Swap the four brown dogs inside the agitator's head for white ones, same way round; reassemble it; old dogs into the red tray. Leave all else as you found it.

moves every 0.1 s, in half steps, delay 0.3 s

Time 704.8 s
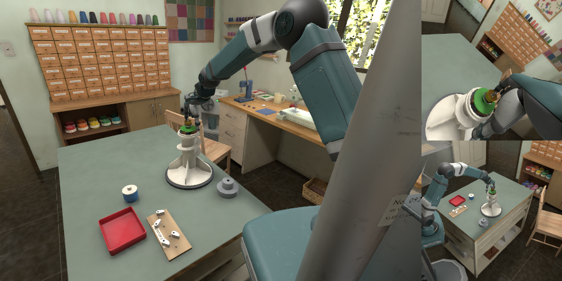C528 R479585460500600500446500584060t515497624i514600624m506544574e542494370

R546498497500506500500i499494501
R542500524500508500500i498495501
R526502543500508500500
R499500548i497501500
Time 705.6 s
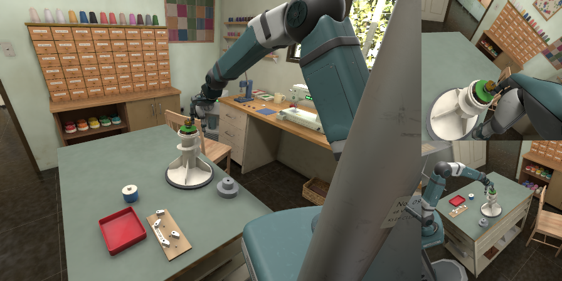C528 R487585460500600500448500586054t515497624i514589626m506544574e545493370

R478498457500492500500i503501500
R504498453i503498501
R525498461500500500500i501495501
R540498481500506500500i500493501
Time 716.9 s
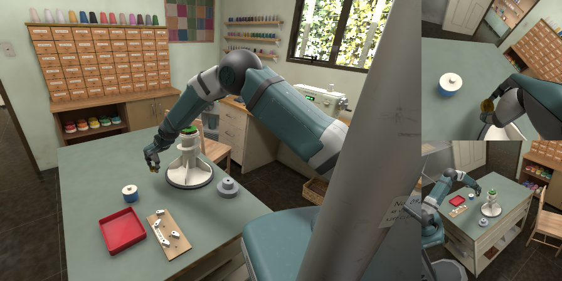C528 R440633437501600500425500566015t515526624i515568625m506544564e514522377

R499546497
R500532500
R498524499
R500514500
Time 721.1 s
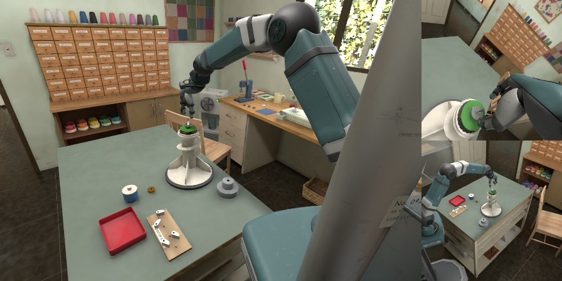C528 R476576468500600500446500584030t515516625i515578626m506543574e541497374

hold
R500512500t500504500i500497500
R500528500t501509499i501491499m500500499
R498546499t500505499i500496499m499500500
R498554499t500498500i500502500m500500501
R500546500m500500501
R500532500
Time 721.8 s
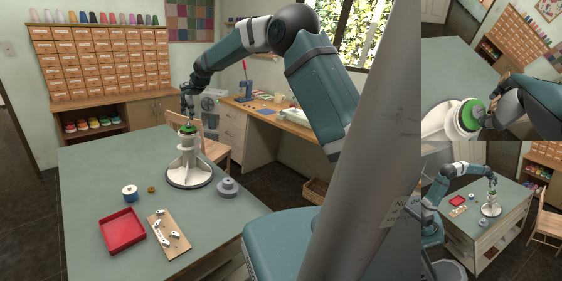C528 R476579468500600500446500584022t515521624i516572625m506543573e540498376

R501516498
R500506500
hold
hold
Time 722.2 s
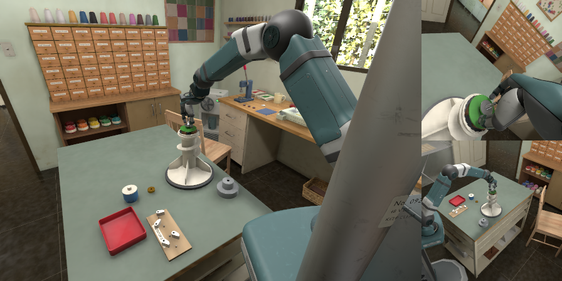C528 R476588468500600500446501584027t515518624i515576625m506543574e539500377

hold
Rt500506500i500495500
hold
Rt500506500i500495500
Rt500505500i500495500
Rt500504500i500495500
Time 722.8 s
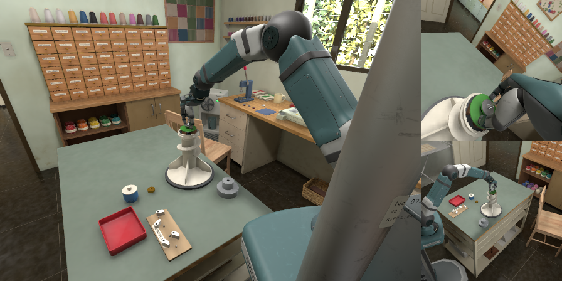C528 R476588468500600500446500584024t515520625i515574625m506543574e539500377

Rt500499500i500495500
Rt500503499i500497499
Rt500505499i500497499m500500497
Rt501506499i500499499
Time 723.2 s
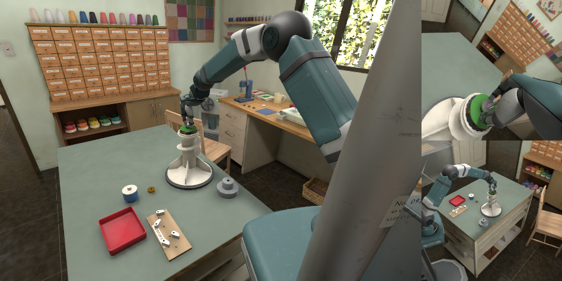C528 R476588468500600500446500584017t515524625i515570626m506543574e539500377

Rt501506499i500496499m500500497
R501494498m500500497
R500488500m500500497
R502480501502500501500
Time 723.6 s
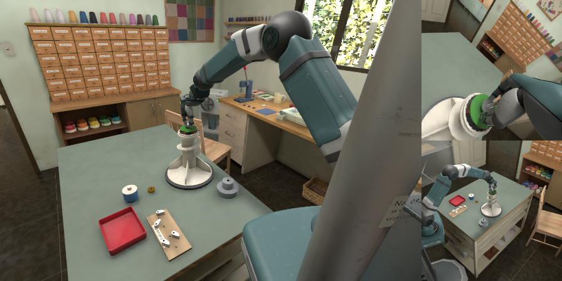C528 R476588468500600500446501584017t515525624i515569625m506544572e539501377

R502474501
R502464501
R502454501
R502454501
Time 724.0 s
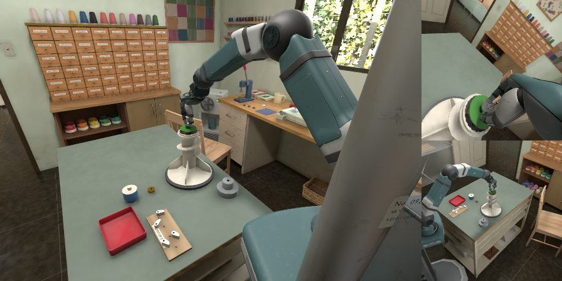C528 R476586468500600500446500584016t515525624i515569625m506544569e539499376

R502466501
R500480500
hold
hold
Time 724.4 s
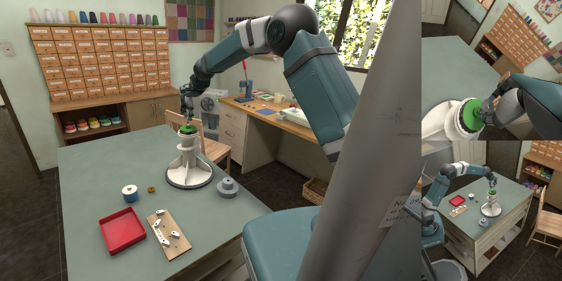C528 R476577468500600500446500584016t515525624i515569625m506544569e541497374

hold
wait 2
R491498491500498500500
R476500480500496500500
R452510462500490500500
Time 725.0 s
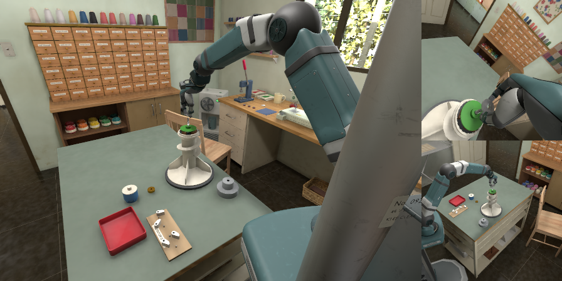C528 R476576468500600500446500584016t515525624i515569625m506544569e541497374

R434528447500486500500
R427562439500484500500
R429594440500484500500
R433616444500486500500t500504499
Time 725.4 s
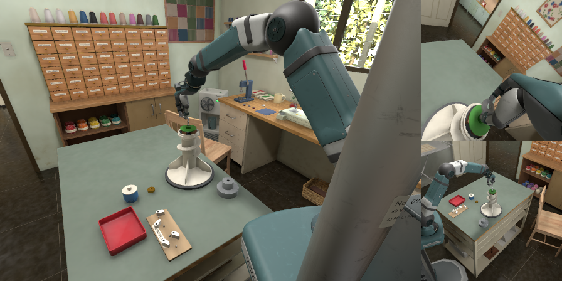C528 R468578461500600500441500581016t515525624i515569625m506544569e538497372

R436622448500486500500
R438624449500486500500
R437624446500486500500
R437624446499488502500t500505499m500500499
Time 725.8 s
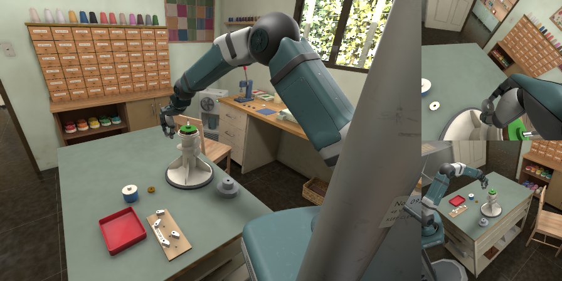C528 R454599450500600500432500574017t515525624i515569625m506544569e529504374

R440622450499488502500t500506499i501495499
R452612460500490500500i501494499
R467598471500492500500m500500499
R483570485
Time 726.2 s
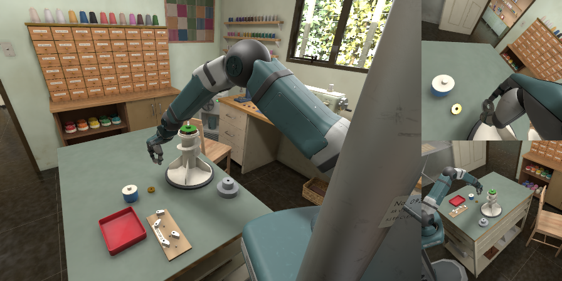C528 R442625439500600500426500567016t515525624i515569625m506544568e517517377

R493546492
R499520497t500504500i500496500
R499506497
Rm500500501
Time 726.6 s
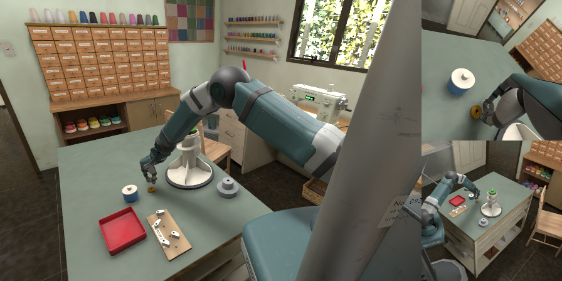C528 R437641436501600500424501565016t514525624i515569625m506544567e511528378

hold
hold
hold
hold
R502508501
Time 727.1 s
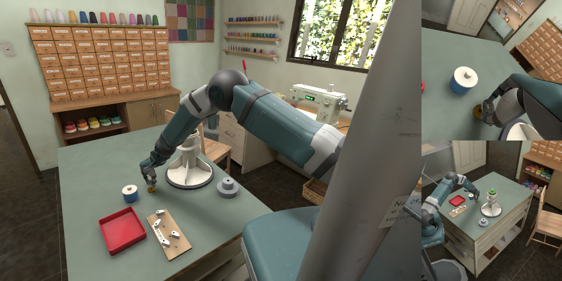C528 R437642435500600500424501565016t514525625i515569626m506544568e511529378

R502520501
R500530500
R500532500
R500528500
R500518500502500501500
R500510500
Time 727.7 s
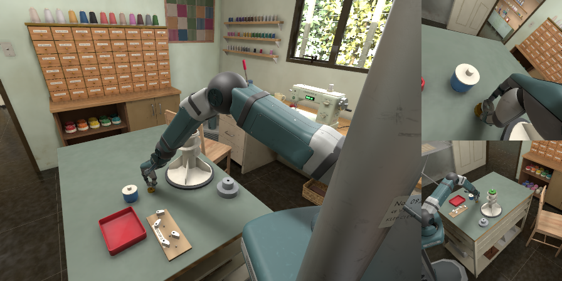C528 R437646435500600500424501565016t514525625i515569626m506544568e509532379

hold
hold
hold
hold
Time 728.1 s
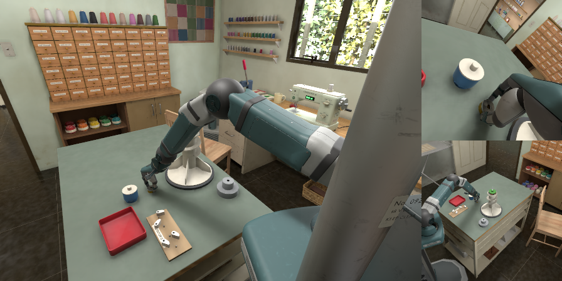C528 R437650435500600500424500564016t514525625i515569626m506544568e509534380

Rt501502499i501498499
Rt499500500i500499500
Rt500498500i500502500
Rt500496500i500504500
R501500498500500500500t501490500i500510500m500500502
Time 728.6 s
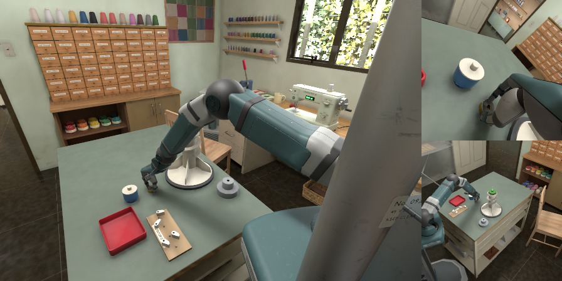C528 R437650435500600500424500564017t514525625i515569626m506544568e509534380

Ri500508500m500500504
Rt501495500i500505500m500500505
Ri500501500
Ri500499500m500500502
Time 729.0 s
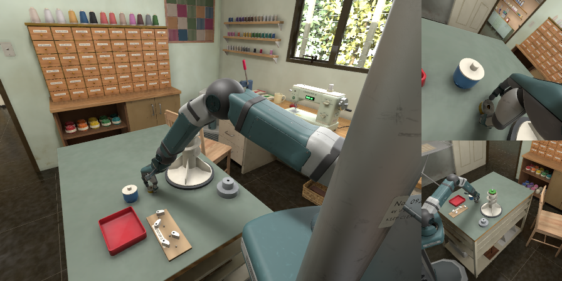C528 R437650435500600500424500564029t514517625i515578626m506544570e509534380

Rm500500501
R500492500
R500480500m500500501
R500464500
R502452501
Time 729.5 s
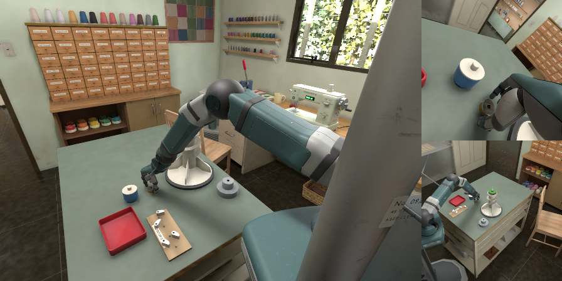C528 R437649435500600500424500564031t515515625i515578626m506544574e509534380

R508430506500502500500
R517404515500504500500
R534386527500508500500
R549382541500510500500
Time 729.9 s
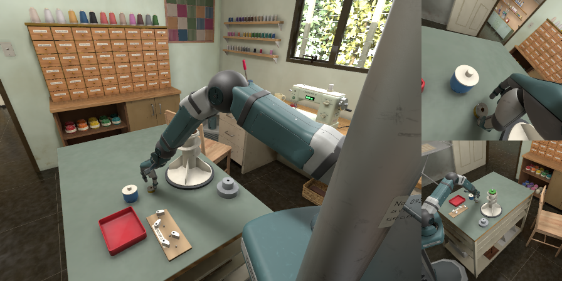C528 R438640436500600500424500565031t515515625i515578626m506544574e511527378

R562382551498514499500
R567384556498514499500
R567386556500514500500
R568386558501514498500
